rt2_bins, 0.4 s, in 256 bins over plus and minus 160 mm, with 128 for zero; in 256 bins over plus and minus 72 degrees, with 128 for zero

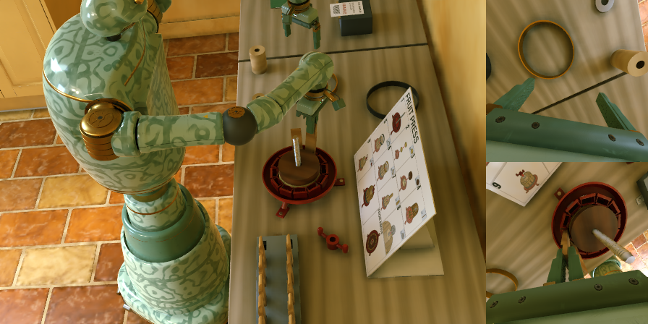R 527 -2 172, -11 -6 -99, -45 -89 10, 7. L 495 421 152, 0 0 -100, -79 62 0, 110. Base. Camera 602 -1290 1489, -15 66 -74, 99 7 -13

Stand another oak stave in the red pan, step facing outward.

0 126 126 126 131 123 129 255 128 128 128 128 128 128 0 128 128 128
